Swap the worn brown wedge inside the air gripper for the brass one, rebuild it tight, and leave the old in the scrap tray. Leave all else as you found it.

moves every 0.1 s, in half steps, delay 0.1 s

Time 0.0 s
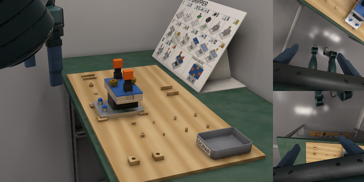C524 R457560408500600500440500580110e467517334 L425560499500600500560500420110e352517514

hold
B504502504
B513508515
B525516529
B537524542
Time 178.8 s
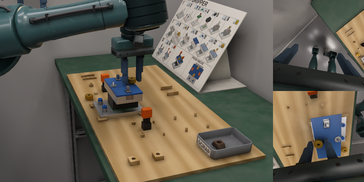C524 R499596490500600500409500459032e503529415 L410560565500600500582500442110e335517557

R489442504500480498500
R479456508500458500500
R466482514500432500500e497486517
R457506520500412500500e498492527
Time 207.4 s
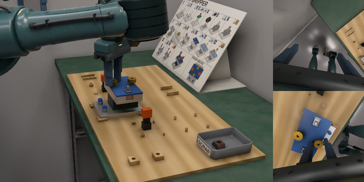C524 R486596485500600500455500411030e504532412 L409560565500600500582500442110e335516557

R500500500500386500500e500502500
R500500500500386500500
R500500500500384500500
R500500500502386500500e500500498
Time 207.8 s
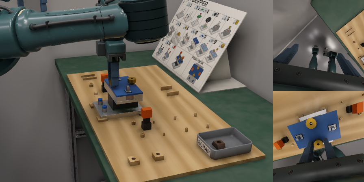C524 R485596485500600500537500407030e504533412 L409560565500600500582500442110e335517557

R500500500502386498500
R500500500500386498500
R500500500498386500500
R500500500500386500500e500500498
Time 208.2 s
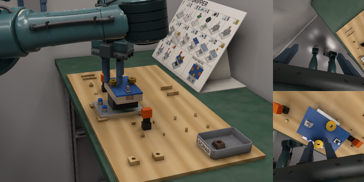C524 R485596485501600500594499466030e504534412 L409560565500600500582500442110e335516557

R500500500500386500500
R500500500500388500500
R500500500500388500500
R500500500500388500500e500500500
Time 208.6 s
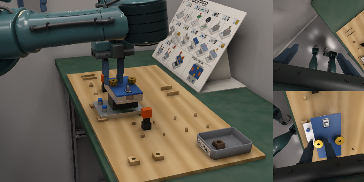C524 R485596485500600500588500548030e504535412 L409560565500600500582500442110e335517557

R500500500500384498500
R500500500500386498500
R500500500500386500500
R500498500500386500500e500498498
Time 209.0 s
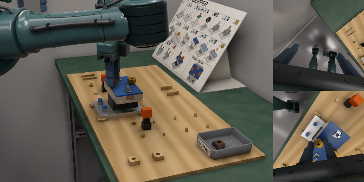C524 R485596485501600500523500597030e504535412 L409560565500600500582500442110e335516557

R500500500500386500500
R500500500500386500500
R500500500500394500500
R500502500500434498500
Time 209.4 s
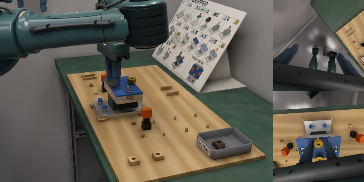C524 R486596485500600501443500582030e504536412 L409560565500600500582500442110e335517557

R500500500500476498500
hold
hold
R500500500500550500487e500492498
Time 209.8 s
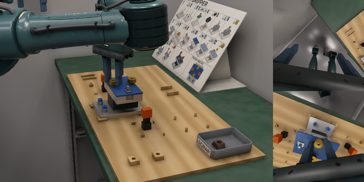C524 R485596485501600500421500561030e504536412 L409560565500600500582500442110e335517557

R500500500500598502500
R500500500500616502500
R500500500500618502500e500494498
R500500500500618500500
